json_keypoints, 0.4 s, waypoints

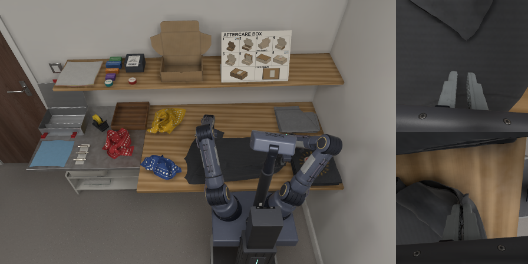R 363 -227 902, 0 0 -100, -100 1 0, 3. L 558 239 862, -9 0 -100, 1 100 0, 13. Base. Camera -720 259 2449, 66 3 -75, 1 -100 -3
{"right": {"points": [362.8, -227.3, 1021.9, 374.4, -227.4, 901.9, 350.9, -227.2, 901.9]}, "left": {"points": [568.4, 239.1, 981.4, 558.1, 256.0, 861.9, 557.7, 222.5, 861.9]}, "base": [0.0, 0.0, 0.000]}

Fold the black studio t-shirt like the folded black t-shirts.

{"right": {"points": [361.3, -229.7, 1020.5, 368.1, -229.2, 900.2, 347.6, -229.0, 900.8]}, "left": {"points": [568.4, 239.1, 981.4, 558.1, 256.0, 861.8, 557.6, 222.5, 861.8]}, "base": [0.1, 0.0, 0.000]}
